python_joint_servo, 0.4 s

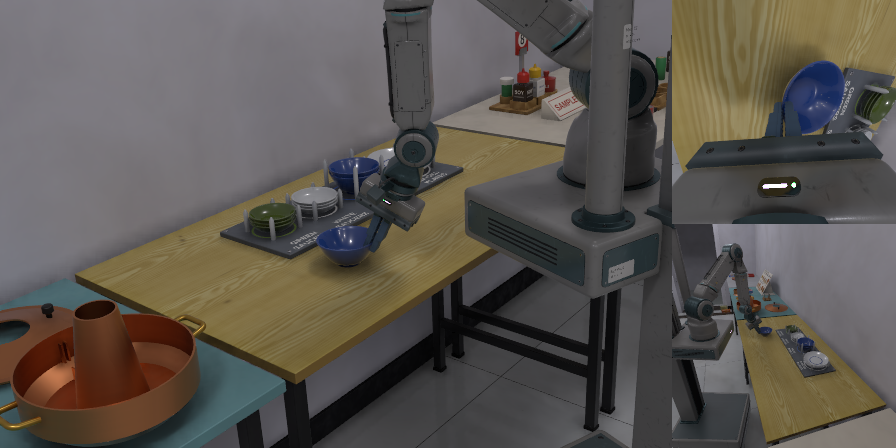R joints -63 43 -11 138 7 -25 -74, 333 304 47, 36 23 -90, 75 49 43, 3. Torso joints 573. Base. Camera -896 1017 679, 82 -43 -38, -49 -87 -8
arm.servo_j([-1.095, 0.748, -0.185, 2.417, 0.120, -0.431, -1.284])
arm.gripper.move(0.003)
torso.move(0.573)
base.move(0.000, 0.000, 0.000)

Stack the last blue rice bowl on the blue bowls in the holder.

arm.servo_j([-1.112, 0.678, -0.203, 2.436, 0.124, -0.377, -1.295])
arm.gripper.move(0.000)
